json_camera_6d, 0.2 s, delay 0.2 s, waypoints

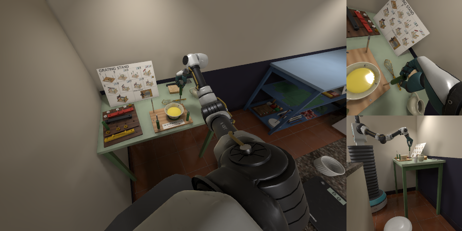R 55 -207 808, 1 66 75, -75 -49 44, 10, tips 15 35 124, 24 60 125, 6 61 126, -10 43 56, -22 42 51. Base. Head -36 49. Camera 1548, 0 -66 -75
{"arm": {"position": [0.055, -0.207, 0.808], "rotation": [-0.659, 0.570, -0.490, -0.752, -0.494, 0.436], "gripper": 0.010, "thumb": [0.015, 0.035, 0.124], "index": [0.024, 0.060, 0.125], "middle": [0.006, 0.061, 0.126], "ring": [-0.010, 0.043, 0.056], "little": [-0.022, 0.042, 0.051]}, "base": [0.000, 0.000, 0.000], "head": [-0.626, 0.851]}

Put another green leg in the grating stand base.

{"arm": {"position": [0.057, -0.201, 0.810], "rotation": [-0.659, 0.584, -0.474, -0.752, -0.528, 0.395], "gripper": 0.000, "thumb": [0.015, 0.053, 0.118], "index": [0.022, 0.052, 0.122], "middle": [0.005, 0.048, 0.120], "ring": [-0.010, 0.043, 0.056], "little": [-0.021, 0.042, 0.051]}, "base": [0.000, 0.000, 0.000], "head": [-0.623, 0.851]}
